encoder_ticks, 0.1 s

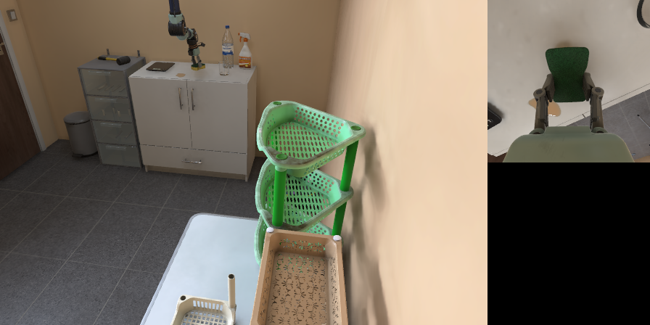R joints -3 -2 81 -7 -70 35, 355 -9 68, 17 -10 -98, -51 -86 0, 47. Torso joints 553. Base. Camera -2172 -802 804, 84 15 -52, 17 -99 0
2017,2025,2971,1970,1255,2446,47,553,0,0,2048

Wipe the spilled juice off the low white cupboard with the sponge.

1995,1997,2992,1983,1271,2369,45,553,0,0,2048
